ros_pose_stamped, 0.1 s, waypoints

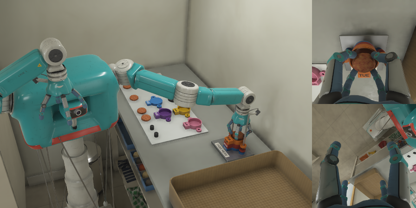R 346 -78 1313, 0 0 -100, 0 100 0, 126, tips 0 -73 123, 72 0 123, 0 72 123, -72 0 123. L 376 707 953, 0 -1 -100, 81 59 -1, 48, tips 0 31 123, 31 0 123, 0 -31 123, -31 0 123. Base. Camera 1299 -241 1925, -74 40 -54, 47 88 0
right_pose: {position: {x: 0.3462, y: -0.0779, z: 1.3129}, orientation: {x: 0.000, y: -1.000, z: 0.000, w: 0.001}}
right_gripper: {position: 0.1261}
right_thumb: {thumb_x: 0.0000, thumb_y: -0.0726, thumb_z: 0.1232}
right_index: {index_x: 0.0724, index_y: 0.0000, index_z: 0.1233}
right_middle: {middle_x: 0.0000, middle_y: 0.0724, middle_z: 0.1233}
right_ring: {ring_x: -0.0724, ring_y: 0.0000, ring_z: 0.1233}
left_pose: {position: {x: 0.3761, y: 0.7072, z: 0.9531}, orientation: {x: -0.451, y: -0.892, z: 0.003, w: 0.000}}
left_gripper: {position: 0.0483}
left_thumb: {thumb_x: 0.0000, thumb_y: 0.0305, thumb_z: 0.1227}
left_index: {index_x: 0.0312, index_y: 0.0000, index_z: 0.1225}
left_middle: {middle_x: 0.0000, middle_y: -0.0312, middle_z: 0.1227}
left_ring: {ring_x: -0.0309, ring_y: 0.0000, ring_z: 0.1231}
base: {forward: 0.0000, left: 0.0000, turn_left: 0.000}

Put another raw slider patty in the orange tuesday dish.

right_pose: {position: {x: 0.3453, y: -0.0779, z: 1.3131}, orientation: {x: 0.000, y: -1.000, z: 0.000, w: 0.000}}
left_pose: {position: {x: 0.3762, y: 0.7072, z: 0.9532}, orientation: {x: -0.451, y: -0.892, z: 0.003, w: 0.000}}
left_gripper: {position: 0.0587}
left_thumb: {thumb_x: 0.0000, thumb_y: 0.0355, thumb_z: 0.1229}
left_index: {index_x: 0.0355, index_y: 0.0000, index_z: 0.1230}
left_middle: {middle_x: 0.0000, middle_y: -0.0354, middle_z: 0.1229}
left_ring: {ring_x: -0.0362, ring_y: 0.0000, ring_z: 0.1236}
base: {forward: 0.0001, left: 0.0000, turn_left: 0.000}
